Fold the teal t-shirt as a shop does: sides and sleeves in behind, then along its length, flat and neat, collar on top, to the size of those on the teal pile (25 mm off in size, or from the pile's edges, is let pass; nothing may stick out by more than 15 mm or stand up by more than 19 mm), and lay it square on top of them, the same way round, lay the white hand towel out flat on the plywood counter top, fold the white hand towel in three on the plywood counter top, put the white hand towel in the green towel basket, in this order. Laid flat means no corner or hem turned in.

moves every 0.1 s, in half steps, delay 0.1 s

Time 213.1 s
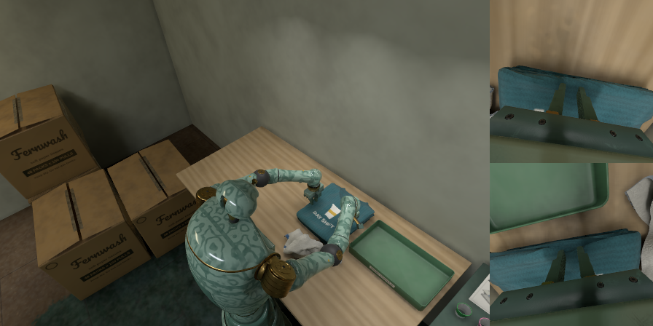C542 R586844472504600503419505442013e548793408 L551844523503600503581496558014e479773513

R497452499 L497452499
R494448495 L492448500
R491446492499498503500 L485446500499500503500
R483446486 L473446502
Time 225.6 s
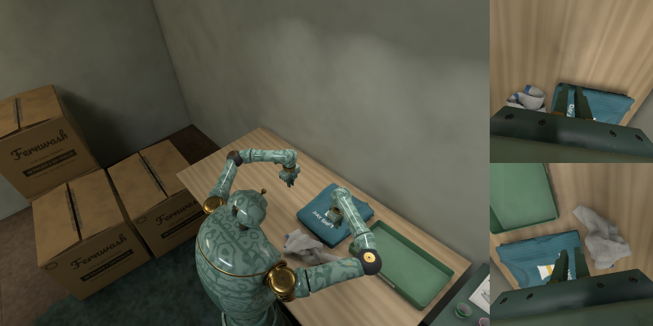C542 R566810454501600501419501442013e574765382 L518810527501600500581499558013e448764543

hold
hold
R494510502502500499529 L507512487501500497529
R491524505503500497500 L511524474
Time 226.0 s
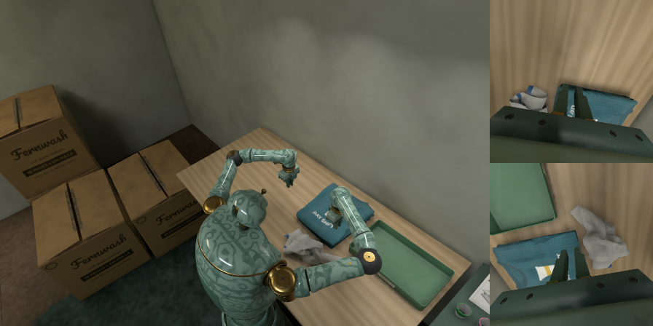C542 R565812454500600500419500442023e574766383 L519812526501600500581499558032e448765543

R490534509503502495500 L516534464503500497500
R489540512503502495500 L519540459505500494500
R487544512505500494500 L519544454504500492500
R485546513505498494500 L521546452504500492500
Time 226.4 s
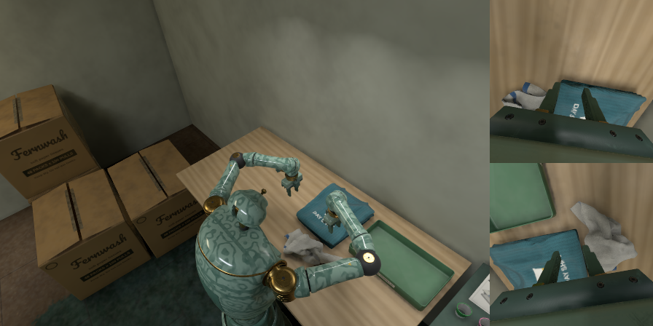C542 R563820456504600503418505442042e574771384 L523821518504600503581495558042e453769542

R485548513505500494500 L522548449505500494500
R485550513506500494500 L523548451505500494500
R487546512506500494500 L521546454504500492500
R486540510505500494500 L518542457502500493500
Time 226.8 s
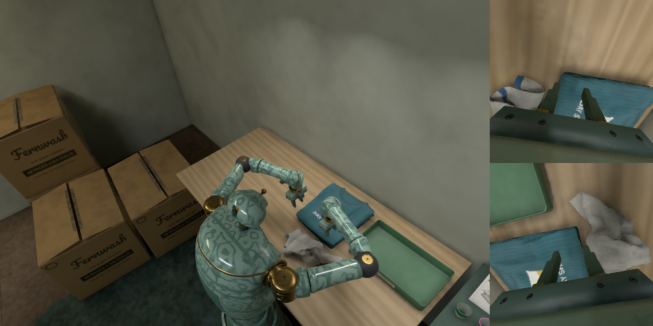C542 R560831460509599506419511442042e574779386 L528831507509599507581489558042e460775539

R488534510503500495500 L515534462503500495500
R490528507503500497500 L512528471
R495516504 L507516483501500497500
hold
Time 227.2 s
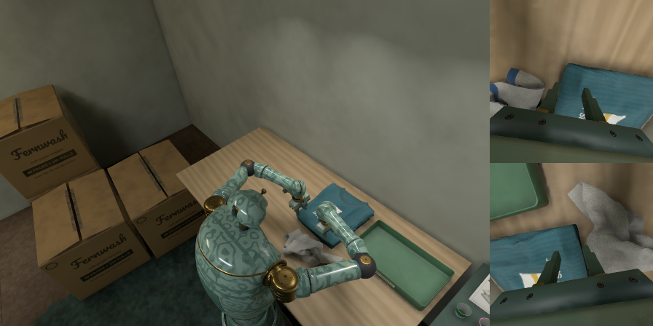C542 R559838461511599508419514443042e573783388 L531838501511599508580486558042e465779537

hold
hold
R499506498 L498506501
R499516498498500501500 L500514500
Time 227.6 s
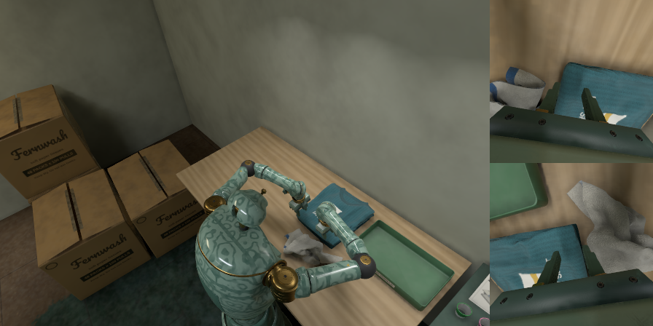C542 R558838461511599508419514443042e573783388 L531838501512599508580486558042e464779537

R497522497 L500522500499500503500
R497526497499500503500 L501526502
R497528499499500503500 L501528504499500503500
R497528499 L501528502
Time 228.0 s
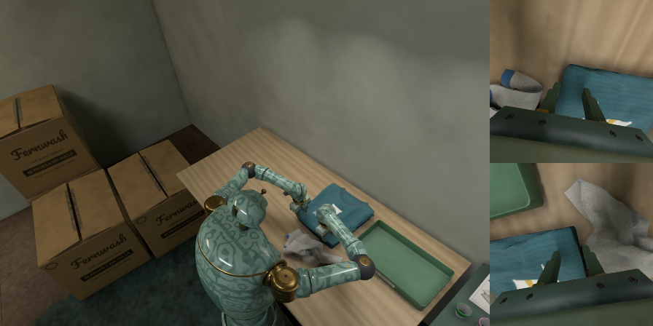C542 R558844461510599507419512442042e573787388 L531844501510599507581488558042e465783536

R497528497499500503500 L501528502499500503500
R497526497 L501526502
R497522499 L502522499498502501500
R497516499498500501500 L502516499498500501500
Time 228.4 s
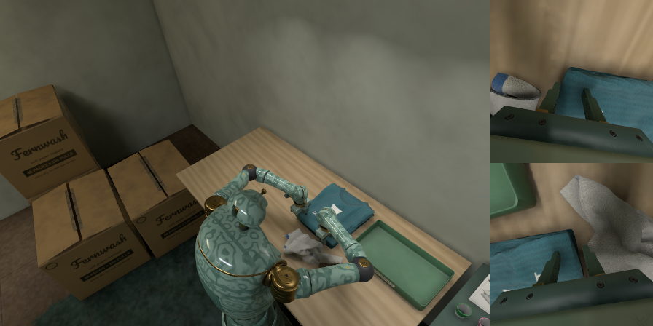C542 R558850461508599506419510442042e572790388 L532850502508599506581490558042e465786535

R499510498 L500510500
hold
hold
hold
hold
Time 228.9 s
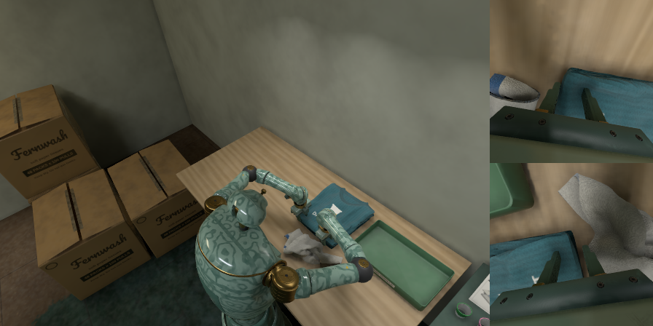C542 R558851460508600505419510442042e572791388 L532851502508600506581490558042e465787535

R498502501501500497500 L500502500502500499500
R498504501503500497500 L500504500503500497500
hold
hold
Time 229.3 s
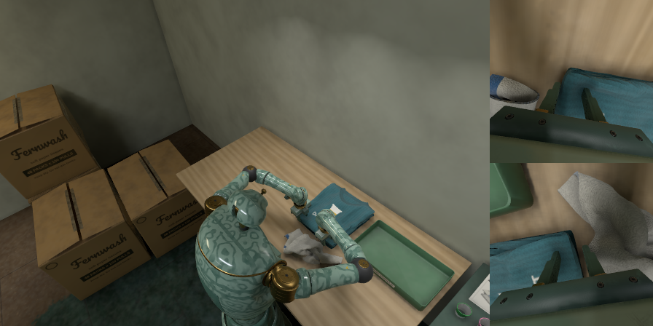C542 R558852461509599507419512442042e572791388 L532852502510599507581488558042e465788535

hold
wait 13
R502502499501500497497 L500502500500500500497
R503502501 L501502502501500497500
R503502501501500497497 L503502501501500497497
